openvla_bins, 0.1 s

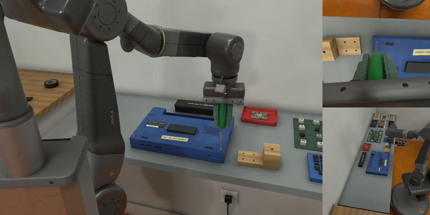R 180 43 901, 5 88 47, -98 -6 21, 24. Base. Camera 1438, -5 -88 -47

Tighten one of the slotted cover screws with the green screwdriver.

128 127 128 128 138 133 0 128 128 128
